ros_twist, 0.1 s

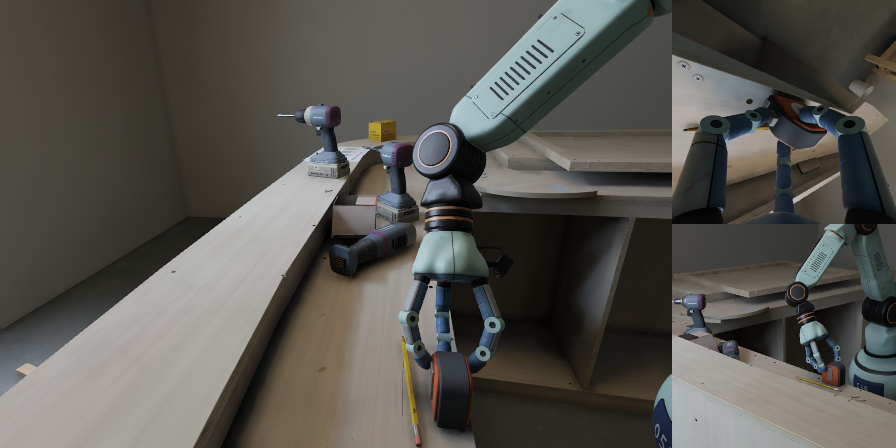R 375 79 47, -1 52 -85, -3 85 52, 41, tips 0 -27 146, 25 14 147, -26 15 147. Camera 428 448 358, 19 -91 -36, -98 -19 -4

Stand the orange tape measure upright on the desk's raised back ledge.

twist: {linear: {x: 0.000, y: 0.000, z: 0.000}, angular: {x: 0.00, y: 0.00, z: 0.00}}
gripper: {position: 0.039}
thumb: {thumb_x: 0.000, thumb_y: -0.042, thumb_z: -0.009}
index: {index_x: -0.034, index_y: -0.013, index_z: -0.007}
middle: {middle_x: 0.022, middle_y: -0.010, middle_z: -0.008}
